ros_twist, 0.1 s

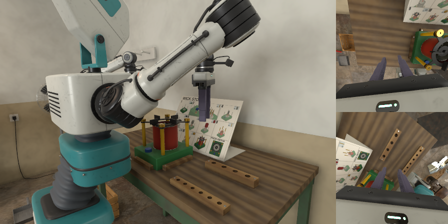R 388 -220 239, 1 1 -100, -91 -42 -1, 42. L 367 281 239, 0 -1 -100, 21 -98 1, 43. Base. Camera -178 -694 398, 62 76 -18, 77 -64 -3

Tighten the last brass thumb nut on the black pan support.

right_twist: {linear: {x: -0.055, y: -0.130, z: -0.045}, angular: {x: 0.00, y: 0.00, z: 0.00}}
right_gripper: {position: 0.042}
left_twist: {linear: {x: 0.032, y: 0.118, z: -0.043}, angular: {x: -0.01, y: -0.06, z: 0.43}}
left_gripper: {position: 0.043}
cmd_vel: {linear: {x: 0.000, y: 0.000}, angular: {z: 0.00}}
